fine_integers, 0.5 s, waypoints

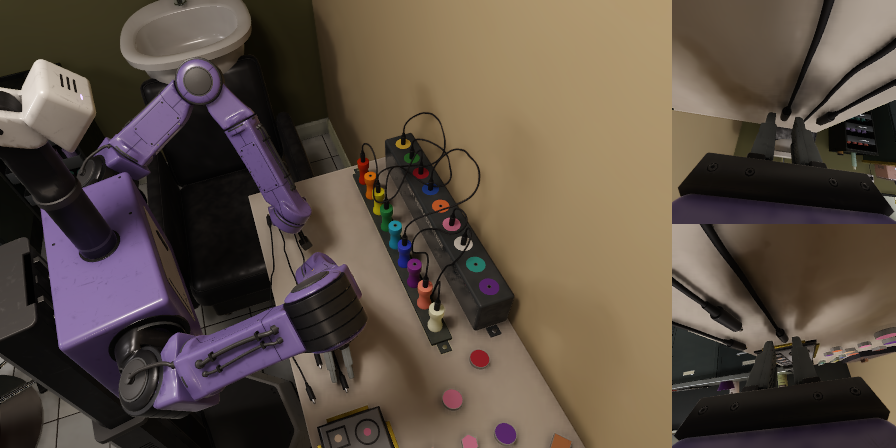R 345 -251 32, -17 -68 -71, 97 -25 0, 24. L 424 224 29, 12 70 -71, -99 17 0, 24. Base. Camera 240 -655 1006, 22 60 -77, 89 -45 -10
34536,-25097,3249,20052,15517,-8267,2420,42389,22449,2857,-15842,18821,6624,2421,0,0,0

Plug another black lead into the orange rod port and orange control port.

34553,-25101,1936,20099,15478,-8280,2420,42326,22451,1735,-15835,18832,6613,2421,-3,0,-1
